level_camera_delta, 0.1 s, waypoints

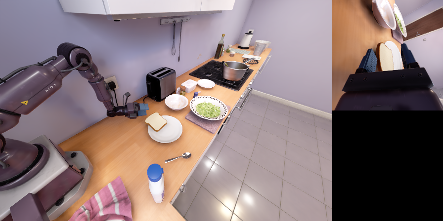R -126 453 494, 92 23 32, 33 -90 -29, 61. Camera 1432, 0 68 73, 100 0 0

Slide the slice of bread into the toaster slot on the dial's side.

R499501502499499498500
